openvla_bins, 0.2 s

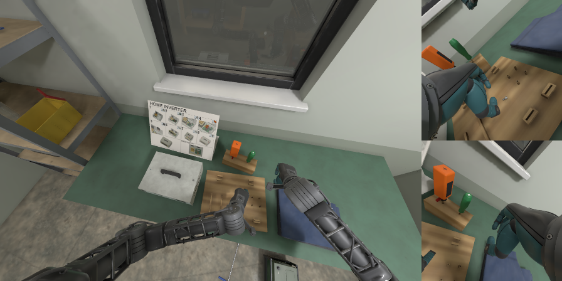R 284 165 617, 0 51 86, 36 -80 48, 10, tips 17 30 106, 18 65 107, 7 44 74, -10 40 66. L 145 301 701, 2 50 87, -49 76 -43, 15, tips 18 -26 107, 17 -68 108, 6 -43 74, -10 -40 66. Base. Head 11 59. Camera 828, 0 -52 -86

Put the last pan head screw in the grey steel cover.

128 128 128 128 128 128 25 128 128 128 128 128 128 128 128 128 128 128 128 129 131 127 125 126 129 39 128 128 128 128 128 128 128 128 128 128 128 128 128 128 128 128 128
